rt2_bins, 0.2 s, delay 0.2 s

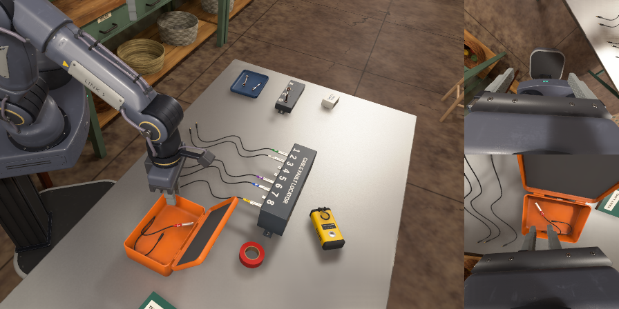R 380 -507 985, 6 -2 -100, -46 -89 -1, 21. L 363 101 1153, 0 0 -100, 0 -100 0, 110. Camera 324 -1006 1627, 25 66 -71, 96 -28 7

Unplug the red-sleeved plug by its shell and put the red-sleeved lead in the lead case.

0 127 129 131 128 129 127 205 128 128 128 128 128 128 0
